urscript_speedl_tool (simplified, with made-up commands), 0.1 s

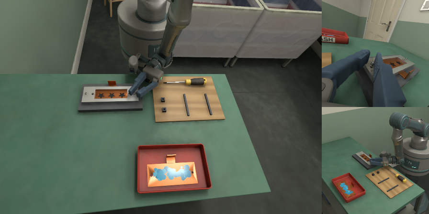R -54 550 401, -51 5 -86, -86 0 51, 16. Base. Camera 604, 9 85 52, 99 -11 0

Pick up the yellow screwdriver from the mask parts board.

speedl(in_tool([0.060, 0.011, -0.003, 0.00, 0.00, 0.00]), a=5)
rq_move(211)
set_base([0.000, 0.000, 0.00])
